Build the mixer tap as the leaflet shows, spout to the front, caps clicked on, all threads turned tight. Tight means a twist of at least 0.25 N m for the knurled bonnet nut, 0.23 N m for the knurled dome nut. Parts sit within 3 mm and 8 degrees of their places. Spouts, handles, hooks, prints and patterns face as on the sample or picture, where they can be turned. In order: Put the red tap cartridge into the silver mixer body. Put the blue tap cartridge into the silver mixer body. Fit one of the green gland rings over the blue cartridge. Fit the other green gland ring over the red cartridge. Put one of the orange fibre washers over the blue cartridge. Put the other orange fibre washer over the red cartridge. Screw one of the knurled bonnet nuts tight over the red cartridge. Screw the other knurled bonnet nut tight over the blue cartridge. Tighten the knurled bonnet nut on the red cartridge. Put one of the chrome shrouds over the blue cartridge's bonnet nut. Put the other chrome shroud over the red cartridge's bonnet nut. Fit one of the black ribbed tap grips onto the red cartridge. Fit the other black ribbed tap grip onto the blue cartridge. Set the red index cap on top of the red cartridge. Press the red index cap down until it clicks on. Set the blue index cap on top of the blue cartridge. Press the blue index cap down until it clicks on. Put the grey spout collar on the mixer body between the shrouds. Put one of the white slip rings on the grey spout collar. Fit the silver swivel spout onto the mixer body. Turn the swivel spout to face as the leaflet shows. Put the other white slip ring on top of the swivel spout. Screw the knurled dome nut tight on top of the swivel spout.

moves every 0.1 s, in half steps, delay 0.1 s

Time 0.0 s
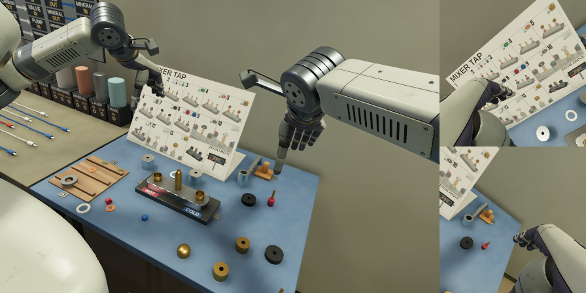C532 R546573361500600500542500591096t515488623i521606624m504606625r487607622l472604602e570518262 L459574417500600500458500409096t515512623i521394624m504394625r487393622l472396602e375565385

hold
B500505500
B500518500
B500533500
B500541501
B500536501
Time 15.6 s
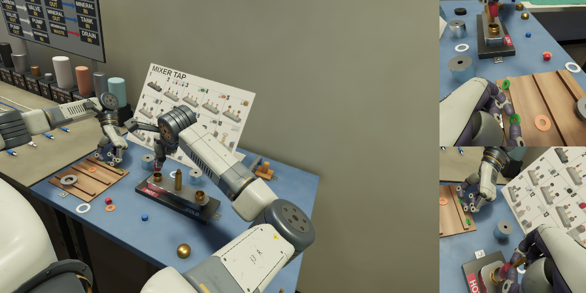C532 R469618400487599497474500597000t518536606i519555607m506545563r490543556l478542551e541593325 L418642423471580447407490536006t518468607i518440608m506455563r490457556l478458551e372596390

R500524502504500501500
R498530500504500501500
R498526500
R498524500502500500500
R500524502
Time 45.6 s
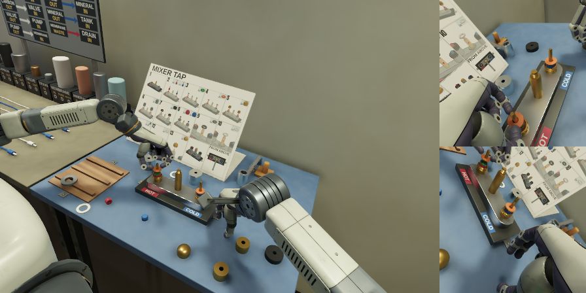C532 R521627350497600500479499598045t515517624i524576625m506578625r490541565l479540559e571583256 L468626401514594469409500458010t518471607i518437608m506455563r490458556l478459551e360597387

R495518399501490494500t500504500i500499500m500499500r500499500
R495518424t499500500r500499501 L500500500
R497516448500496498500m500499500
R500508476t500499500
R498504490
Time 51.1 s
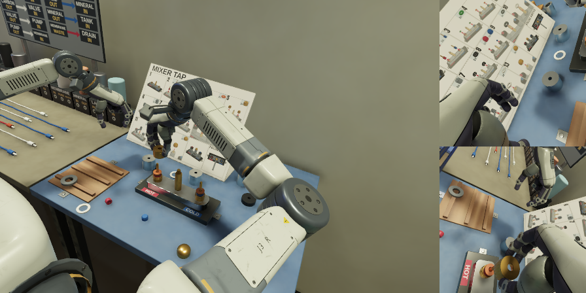C532 R470602399500600500429500571029t515525624i524570625m506568625r490543556l478541551e542580328 L424609438500600500409500458051t515486624i524420626m506420625r490460566l478461559e339582381

hold
hold
hold
hold
R502516502
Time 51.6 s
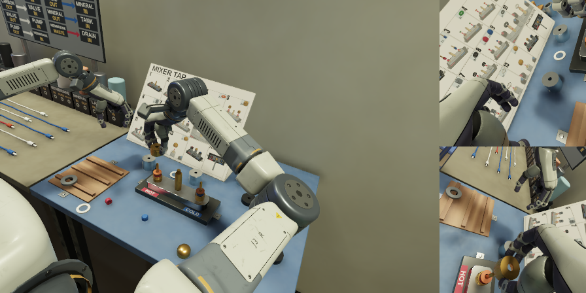C532 R469603401500600500429500570029t515525624i524570625m506568625r490543556l478541551e540581329 L424609438500600500409500458051t515486624i524420626m506420625r490460566l478461559e339582381

R502536502e503512495
R504556501
R502562500
R500556500
R498542500
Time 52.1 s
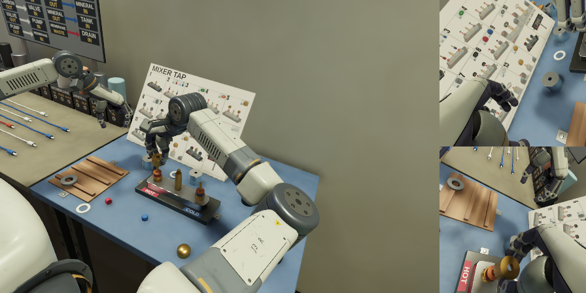C532 R469615401500600500429500571029t515525624i524570625m506568625r490543556l478541551e541586327 L424609438500600500409500458051t515486624i524420626m506420625r490460566l478461559e339583381

R500536500
R500534498t500511498m501495499
R500536498
R500534500
R500526500
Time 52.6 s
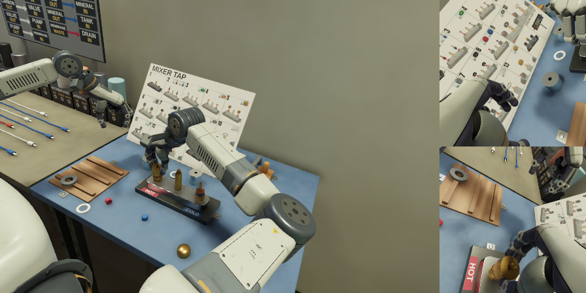C532 R469623401500600500429500571029t515525625i524570625m507568626r490543556l478541551e541591325 L424609438500600500409500458051t515486624i524420626m506420625r490460566l478461559e339583381

hold
R500504500500500498500
hold
hold
R500504500498542500500e489536496
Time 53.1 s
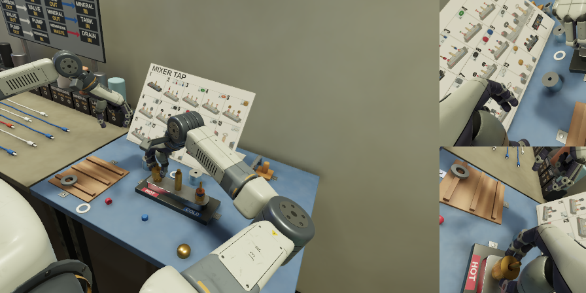C532 R469624401501600500429500571029t515525625i524569625m507568626r490543556l478541551e541591325 L424609438500600500409500458051t515486624i524420626m506420625r490460566l478461559e339583381

R500504500498584500500e475556498
R502504502500614500500
R502504502500616500500t502509498i499496499m499496499
R500502502502584500500t501504500i500498500m500498500
R500500502t500499500i500501500m500501500
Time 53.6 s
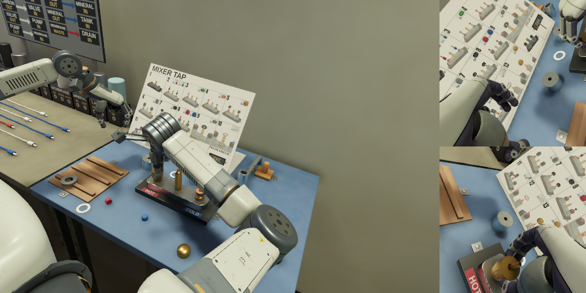C532 R469624400500600500497500600030t513524625i524569625m507568626r490543556l478541551e534600328 L424609437500600500409500458051t515486624i524420626m506420625r490460566l478461559e339583381

R502500502500512498500t500498500i500504500m500503500
R502500502t501496500i500506500m500506500
R499500508t501491500i500509500m500510500r500500503l500499503
R493498517500498500500i500506500r500498506
R478498524500492500500t501495499r500499504l501497504
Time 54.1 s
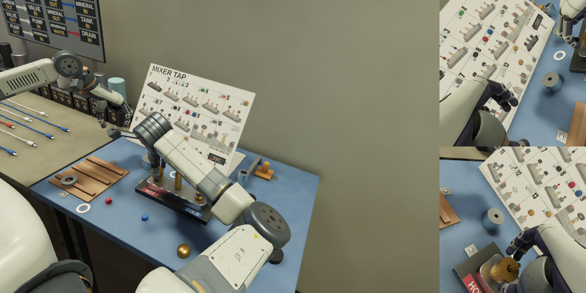C532 R469624402501600499501501600047t514516625i524578625m507577626r490542559l478541553e532599329 L424609438500600500409500458051t515486624i524420626m506420625r490460566l478461559e339583381

R464500529500486500500t501499499r500497504l501499504
R463500535500480500500t502503500r500498504l501499504
R477500545500480500500t503507500
R502500548502480502500t502510500
R526500544502480502500t499511499r500501502l500500502
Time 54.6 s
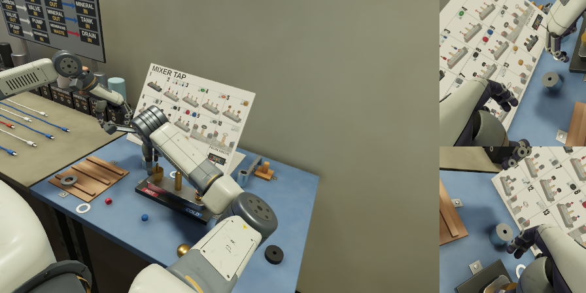C532 R462624410501600499487501599053t519511624i524578625m507579626r490540565l479539558e526597333 L424609438500600500409500458051t515486624i524420626m506420625r490460566l478461559e339583381

R545500523502478500500t496510499l500500501
R553502499500478500500t492506499
R542504470500478500500t492500500
R524504453500478500500t493495501m499500500
R497502446500478500500t496492501e534504474
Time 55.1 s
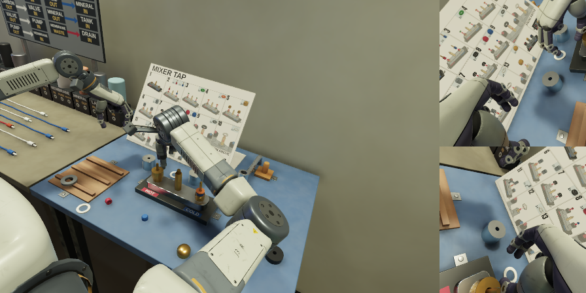C532 R471624409501600500470500595039t512524623i524578625m507579626r490541566l478539559e534598328 L424609438500600500409500458051t515486624i524420626m506420625r490460566l478461559e339583381

R473502452500478500500t499491501
R454500469500478500500t502491501
R443500490498480502500t506494501
R445500512498480502500t508498501
R457500532500480502500t509504501
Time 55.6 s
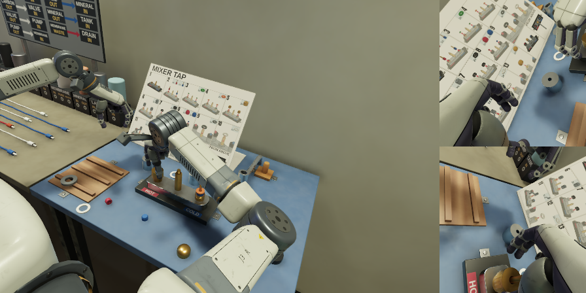C532 R462624403500600500454500589058t512506624i524578625m506579626r490541566l478539559e533598329 L424609437500600500409500458051t515486624i524420626m506420625r490460566l478461559e339583381

R480502546502478500500t506509501
R505502550502478500500t502512500
R531500537500480500500t497512500
R549500522500480500500t493509499
R554502493500478500500t491502500
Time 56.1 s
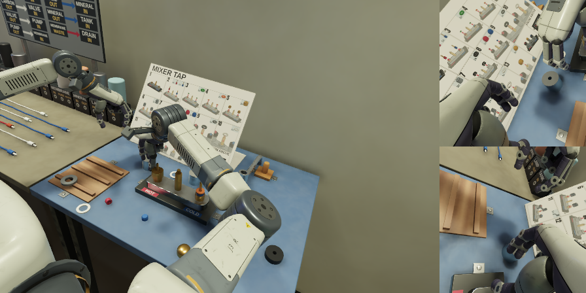C532 R462624412500600500439500580040t523523624i524579625m506579626r490541566l478539559e529596332 L424609438500600500409500458051t515486624i524420626m506420625r490460566l478461559e339583381

R545504470502478500500t490495500
R522504450500482500500t492490501
R496504444500486500500t497487501
R470502455t501488501
R452502472t506492501
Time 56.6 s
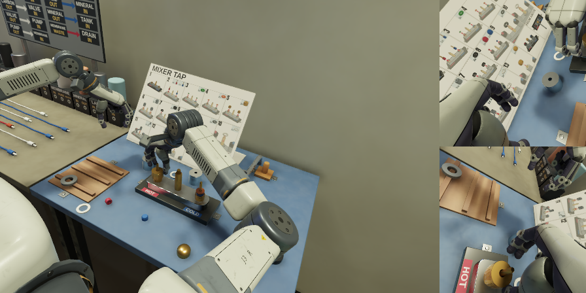C532 R467625403501600501429500571050t507514624i524579625m506579626r490541566l478539559e536598327 L424609438500600500409500458051t515486624i524420626m506420625r490460566l478461559e339583381

R447500499t508497501
R452500525t509502500
R473500545t507508500
R496500556t502512500
R527500548t497513500
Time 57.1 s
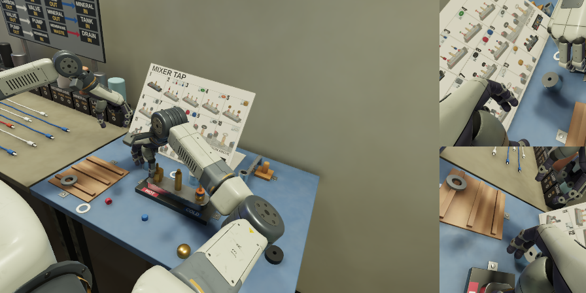C532 R458625407500600500429500571056t526508624i524579625m506579626r490541566l478539559e528597332 L424609437500600500409500458051t515486624i524420626m506420625r490460566l478461559e339583381

R551502534t493511500e512488498
R562502503t488504500
R557504478t488497500
R531504454t490490501
R503504445t496486502
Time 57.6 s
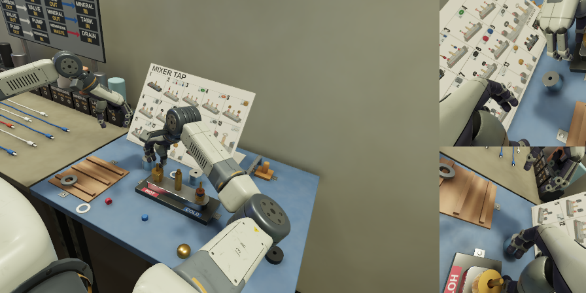C532 R468625408500600500429500571038t510526623i524579625m506579626r490541566l478539559e534597329 L424609438500600500409500458051t515486624i524420626m506420625r490460566l478461559e339583381

R474502454t500486502
R454502471t506490501
R447500499t508495501
R451502523t510502501
R471502544t508508501
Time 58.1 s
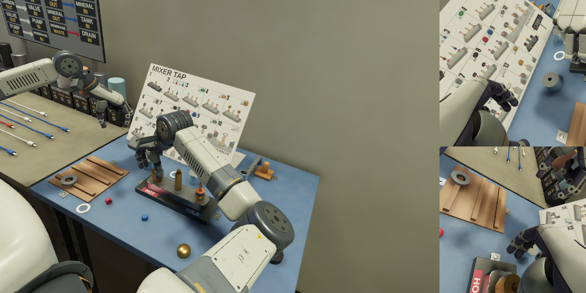C532 R460625403501600500429500571063t513500624i524579625m506579626r490541566l478539559e532598330 L424609437500600500409500458051t515486624i524420626m506420625r490460566l478461559e339583382

R493502554500500502500t505515500
R523500551t499520500
R543500539t495524500
R555502515t488527500
R556502494t481528500
